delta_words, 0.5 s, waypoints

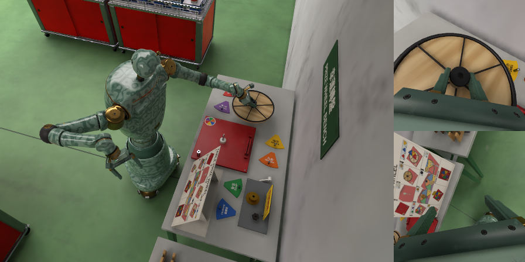R -308 1219 630, 47 84 -26, -86 37 -34, 110. L 416 1371 1231, 72 69 5, 6 1 -100, 40. Base. Camera 1501, 2 81 59, 100 -2 0

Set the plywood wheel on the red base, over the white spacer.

R right 0 tipaway 0 L left 132 up 34 near 152 cw 13 close 14 B500500500
